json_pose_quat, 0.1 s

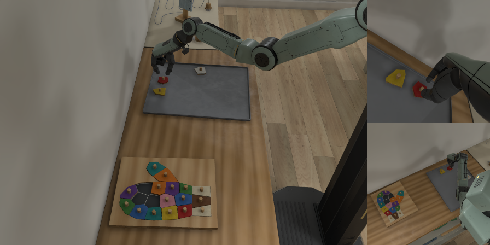R 739 -363 59, 2 -1 -100, 99 -13 2, 11, tips 19 35 149, 21 78 150, 8 53 89, -13 49 79. Base. Camera 586 976 1046, 3 -72 -70, -100 -5 1
{"arm": {"position": [0.739, -0.363, 0.059], "rotation": [0.010, 0.750, 0.661, 0.007], "gripper": 0.011, "thumb": [0.019, 0.035, 0.149], "index": [0.021, 0.078, 0.150], "middle": [0.008, 0.053, 0.089], "ring": [-0.013, 0.049, 0.079]}, "base": [0.000, 0.000, 0.000]}

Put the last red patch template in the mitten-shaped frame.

{"arm": {"position": [0.738, -0.363, 0.056], "gripper": 0.010, "thumb": [0.019, 0.038, 0.149], "index": [0.021, 0.076, 0.150]}}
